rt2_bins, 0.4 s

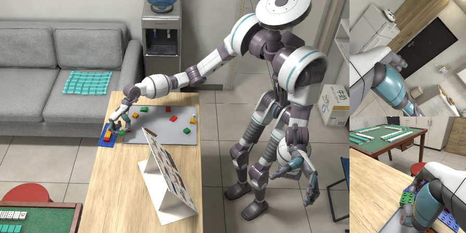R 775 -371 59, 10 52 -85, 98 -21 -1, 13, tips 24 34 133, 26 80 136, 9 54 80. L 542 621 524, 96 21 -16, 22 -98 0, 119, tips 21 14 152, 30 -130 154, 6 -130 154. Base. Camera 1315 1076 1616, -39 -62 -68, -85 53 0

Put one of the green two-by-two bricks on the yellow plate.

0 162 117 127 128 128 74 255 128 128 128 128 128 128 128 130 127 128 128 128 128 128 128 0 128 128 128 128 128 128 128 128 128 128 128 128
